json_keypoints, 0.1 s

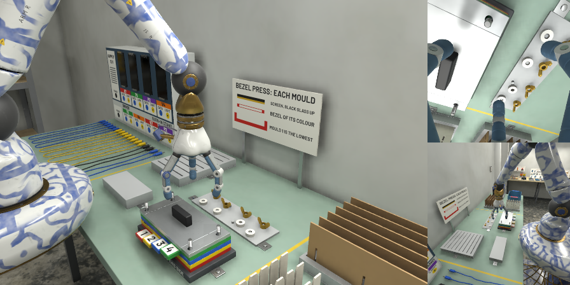R 427 -128 105, -1 0 -100, 100 0 -1, 107, tips 0 -64 147, 53 30 147, -51 30 147. Base. Camera 96 -732 473, 51 78 -35, 83 -55 -2
{"arm": {"points": [429.0, -128.4, 224.7, 363.9, -128.7, 105.6, 490.6, -128.3, 103.8], "thumb": [0.0, -64.1, 146.9], "index": [52.8, 30.2, 147.0], "middle": [-51.2, 29.6, 146.7]}, "base": [0.0, 0.0, 0.000]}

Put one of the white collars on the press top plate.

{"arm": {"points": [448.0, -110.4, 221.5, 393.3, -108.4, 101.8, 501.7, -111.5, 101.3], "thumb": [0.0, -56.6, 146.9], "index": [42.7, 25.2, 147.0], "middle": [-41.2, 23.6, 146.7]}, "base": [-0.1, 0.0, 0.000]}
